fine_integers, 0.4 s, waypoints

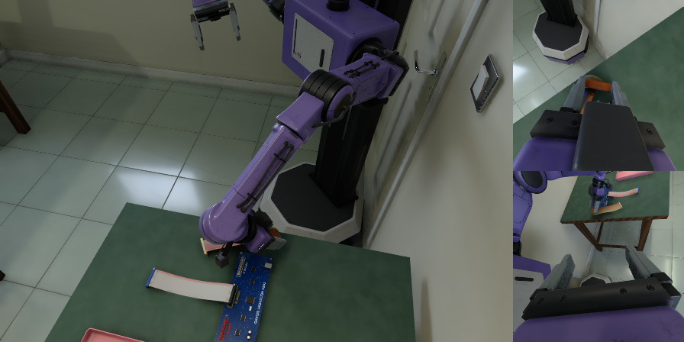R 403 -60 325, 16 78 -60, 92 -35 -21, 94. L 495 410 52, -63 -5 -78, -6 100 -1, 47. Camera 752 795 805, -32 -59 -74, -88 48 0
40344,-6043,32496,-19965,-12352,-8023,9400,49527,40959,5246,710,-24589,435,4703

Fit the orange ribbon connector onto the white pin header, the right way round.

40301,-6042,32521,-19965,-12354,-8028,9400,53538,41627,6827,-2500,-27962,3025,3754
